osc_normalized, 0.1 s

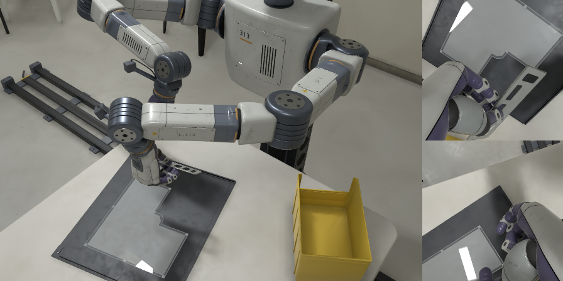R 486 -113 139, 70 23 -67, -44 -60 -67, 34, tips 15 13 110, 15 80 110, 6 44 74, -10 40 66, -22 39 59. L 545 30 193, -79 6 -61, -61 -2 79, 0, tips 16 -41 124, 21 -54 125, 4 -53 125, -12 -50 122, -28 -50 110. Camera 1018 560 959, -55 -46 -70, -63 77 -1

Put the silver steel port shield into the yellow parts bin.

[-0.001, -0.026, 0.025, -0.018, 0.003, 0.041, 0.27, 0.000, 0.000, 0.000, 0.000, 0.000, 0.000, 0.000, 0.000, 0.000, 0.000, 0.000, 0.000, 0.000, 0.000, 0.000, 0.004, 0.008, 0.145, -0.013, -0.017, -0.023, 0.99, 0.000, 0.000, 0.000, 0.000, 0.000, 0.000, 0.000, 0.000, 0.000, 0.000, 0.000, 0.000, 0.000, 0.000, 0.000]
